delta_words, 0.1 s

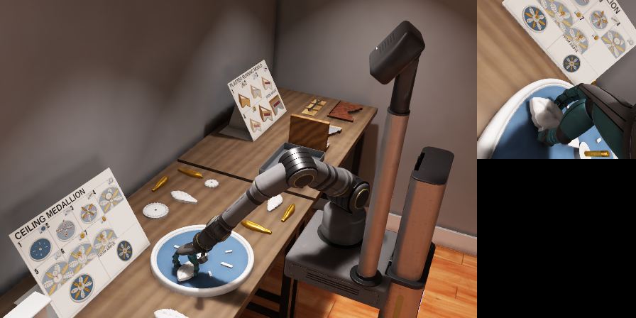R -123 1111 1286, 1 100 0, -89 0 45, 48, tips 12 8 104, 17 68 105, 4 68 105. Base. Camera 1146, 2 48 88, 100 -4 0

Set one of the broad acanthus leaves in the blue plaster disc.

R left 1 down 9 away 1 tipaway 0 close 15t501519498i500488498m500493498 B500500500
